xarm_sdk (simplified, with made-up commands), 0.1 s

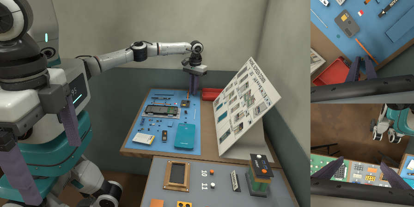R 292 -330 285, 0 0 -100, 0 100 0, 128. L 569 532 25, 0 0 -100, -82 57 0, 18. Base. Camera 522 -582 568, -14 86 -49, 99 14 -3
right.set_servo_cartesian([292.1, -330.5, 285.3, 180.0, 0.0, 179.9])
right.set_gripper_position(850)
left.set_servo_cartesian([568.8, 531.9, 24.7, 179.8, 0.0, -125.0])
left.set_gripper_position(120)
base.move(0.0, 0.0, 0.0)

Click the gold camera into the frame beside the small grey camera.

right.set_servo_cartesian([292.1, -330.3, 285.3, 180.0, 0.0, 179.9])
left.set_servo_cartesian([568.8, 531.9, 16.7, 179.8, 0.0, -124.9])
